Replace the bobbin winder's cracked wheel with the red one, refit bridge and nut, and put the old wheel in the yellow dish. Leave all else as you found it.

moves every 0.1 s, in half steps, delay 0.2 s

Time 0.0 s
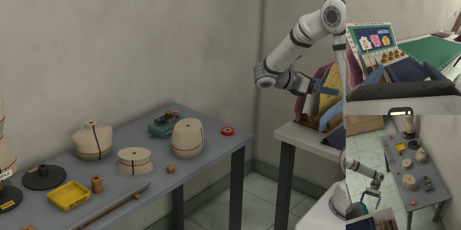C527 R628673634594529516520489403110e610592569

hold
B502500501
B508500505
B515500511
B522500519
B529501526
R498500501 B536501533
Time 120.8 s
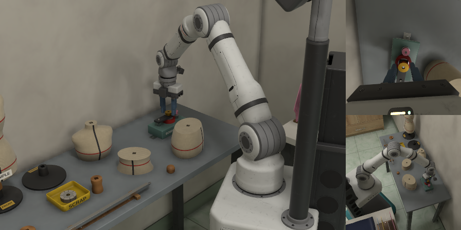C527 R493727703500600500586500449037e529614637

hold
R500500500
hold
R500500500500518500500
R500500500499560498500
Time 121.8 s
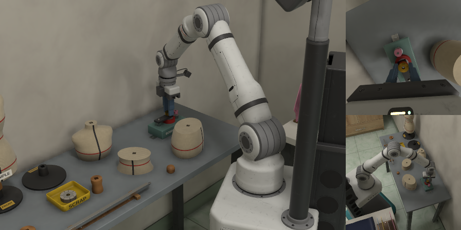C527 R493727702500600500521500402027e529614637

R500500500500610500500
R498500501499610498500
R499500503501610497500
R499500503502610499500
R501500502502612499500
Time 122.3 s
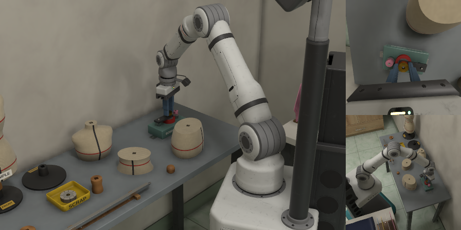C527 R493727702500600500433500426027e528614637

R501500502502612499500
R501500502501610497500
R501500502501610497500
R501500502501610497500
R501500502501610497500
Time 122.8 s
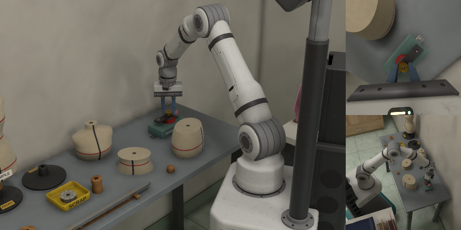C527 R493728702499600500402499520027e529614637

R501500502501612497500
R501500502499612498500
R501500502499610498500
R501500502499610498500
R501500502499610498500
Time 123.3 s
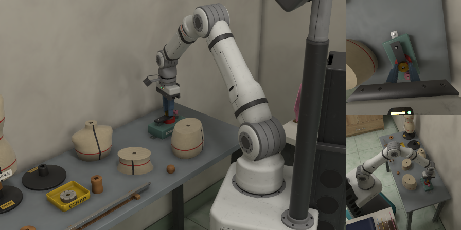C527 R493728702499600500479500598027e529614637

R501500502499610498500
R500500500500500500500
hold
hold
hold
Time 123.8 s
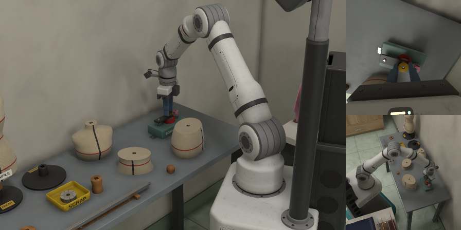C527 R493728702500600500522500598027e529614637

hold
R500500500500496500523
hold
hold
hold
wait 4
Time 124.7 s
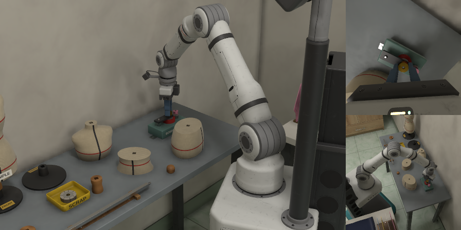C527 R493728702500600500520500598030e529614637

hold
hold
hold
R500486500
R500464500
R501442497501500506500
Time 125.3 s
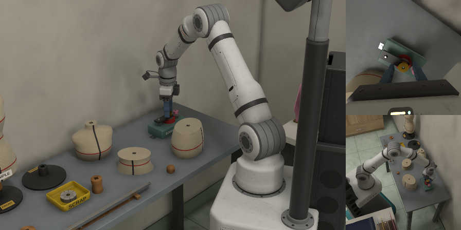C527 R493727702500600500519500598050e529614636

R501428493501500513500
R509420481503500521500
R515420466506500526500
R524430451505502529500
R527448441506500531500
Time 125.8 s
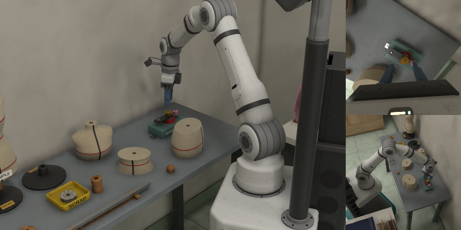C527 R494710699488599502519500598050e538602625

R526470442505500533500
R523488450504500531500
R513500467503500525500
R506504484504500518500
R502504495503500512500
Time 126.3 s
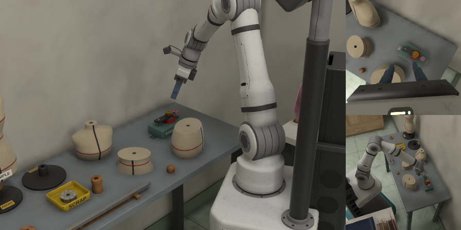C527 R500700685460592508519500598050e550593610

hold
hold
hold
hold
hold
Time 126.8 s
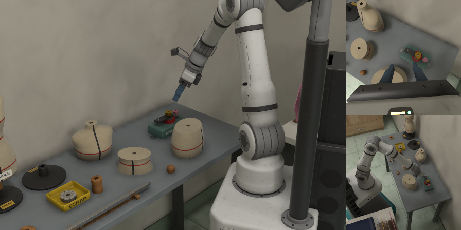C527 R501701684454588509519500598050e551592609

hold
hold
hold
hold
hold
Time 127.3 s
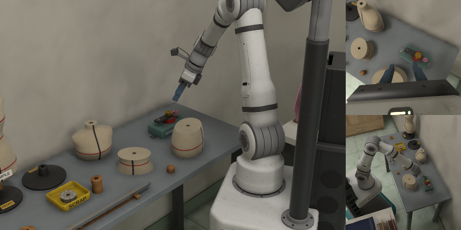C527 R501701684454588509519500598050e551592609

hold
hold
hold
hold
hold
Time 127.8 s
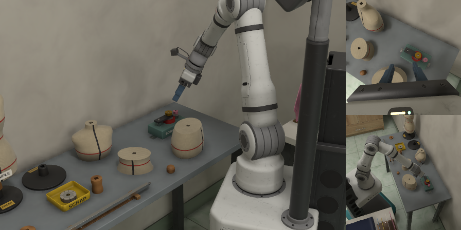C527 R501701684454588509519500598050e551592609

done
